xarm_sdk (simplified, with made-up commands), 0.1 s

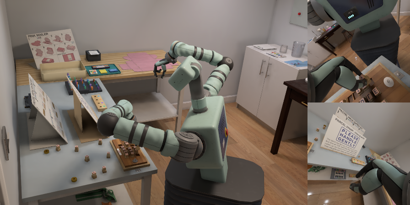R 398 -400 303, 0 0 -100, 100 0 0, 10, tips 13 23 104, 13 55 105, 5 36 62. L 376 -1 86, 0 25 -97, 77 62 16, 4, tips 13 -26 104, 13 -49 106, 5 -37 56. Base. Camera -40 1249 970, 24 -86 -44, -95 -29 5
right.set_servo_cartesian([398.0, -400.2, 303.2, 179.8, 0.1, 89.9])
right.set_gripper_position(109)
right.move_thumb(13.1, 22.9, 104.3)
right.move_index(12.5, 55.4, 105.3)
right.move_middle(5.4, 36.3, 62.3)
left.set_servo_cartesian([375.7, -0.5, 85.5, 170.4, -11.1, 130.4])
left.set_gripper_position(40)
left.move_thumb(13.1, -26.5, 104.1)
left.move_index(13.2, -48.9, 105.7)
left.move_middle(5.3, -36.7, 56.2)
base.move(0.0, 0.0, 0.0)

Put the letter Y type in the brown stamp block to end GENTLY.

right.set_servo_cartesian([398.2, -400.1, 303.2, 179.8, 0.1, 89.9])
right.set_gripper_position(113)
right.move_thumb(13.1, 22.7, 104.3)
right.move_index(12.4, 55.1, 105.3)
right.move_middle(5.3, 36.4, 61.9)
left.set_servo_cartesian([374.5, -0.2, 71.6, 171.5, -10.7, 130.7])
left.set_gripper_position(0)
left.move_thumb(13.7, -32.1, 102.6)
left.move_index(13.6, -42.7, 104.1)
left.move_middle(5.2, -36.6, 56.7)
base.move(0.0, -0.3, 0.0)
